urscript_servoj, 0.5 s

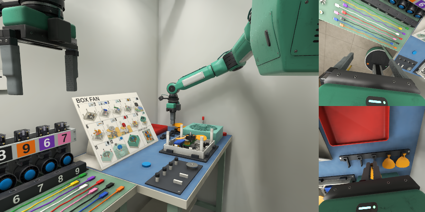R joints 36 73 -60 74 81 -65 8, 497 -650 79, 0 0 -100, -14 -99 0, 8. L joints 67 48 -64 114 79 -103 61, 530 228 322, 0 0 -100, 0 -100 0, 110. Torso joints 792. Base. Camera 228 511 336, 29 -95 -13, -96 -30 1
servoj([0.6312, 1.2656, -1.0435, 1.2991, 1.4174, -1.1340, 0.1342]) # right
rq_move(236) # right
servoj([1.1708, 0.8367, -1.1241, 1.9816, 1.3790, -1.8022, 1.0627]) # left
rq_move(0) # left
set_torso([0.792])
set_base([0.000, 0.000, 0.0000])

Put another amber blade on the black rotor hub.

servoj([0.5786, 1.4541, -1.0559, 1.7638, 1.3698, -1.1281, -0.1428]) # right
rq_move(254) # right
servoj([1.1710, 0.8356, -1.1244, 1.9798, 1.3787, -1.8023, 1.0620]) # left
set_base([0.000, 0.000, 0.0004])
